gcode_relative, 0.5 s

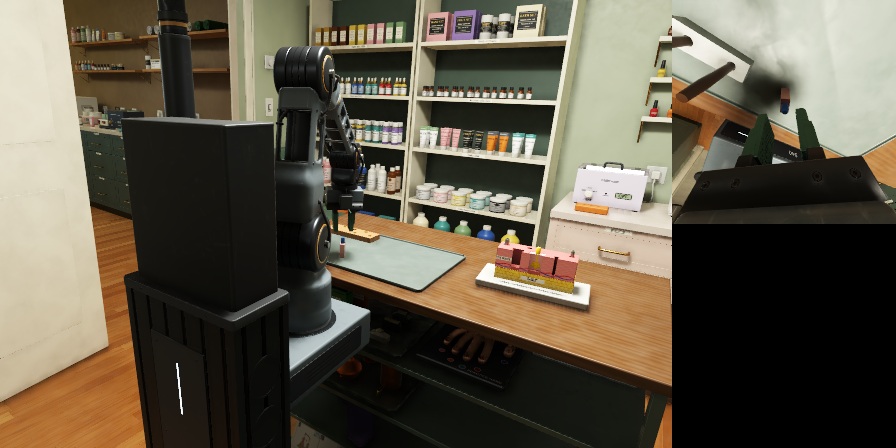R 380 126 95, 1 0 -100, 66 -75 0, 30. Base. Camera -559 -492 432, 79 54 -28, 57 -82 3

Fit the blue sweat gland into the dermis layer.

G91 G1 X-0.1 Y-0.2 Z-3.4
